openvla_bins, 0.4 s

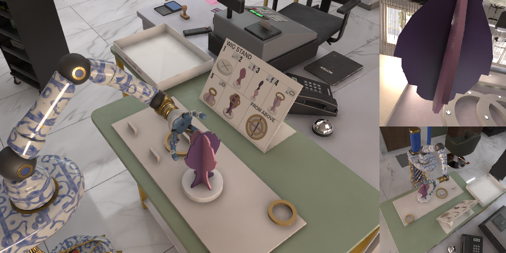R 29 44 1121, 58 57 -59, 77 -61 17, 142, tips 0 -93 140, 80 46 141, -80 46 140. Base. Camera 1045, -2 -71 -71

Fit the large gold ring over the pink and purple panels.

128 125 125 128 128 128 255 128 128 128 128 128 128 128 128 128 128 128 128
